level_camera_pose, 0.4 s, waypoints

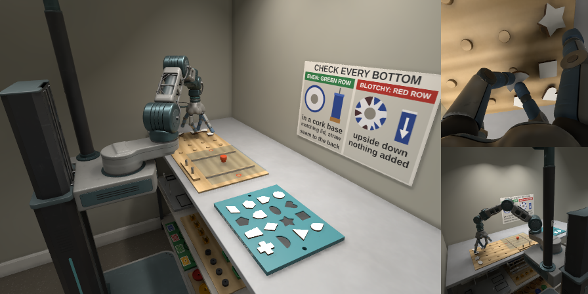R -146 488 1402, 0 100 0, 52 0 86, 5, tips 0 -11 157, 103 0 153, 0 13 157, -109 0 150. Base. Camera 558, -1 40 92, 100 1 0
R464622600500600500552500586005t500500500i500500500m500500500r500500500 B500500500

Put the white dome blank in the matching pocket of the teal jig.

R464620599500600500555500584000t500509495i495500502m500485492
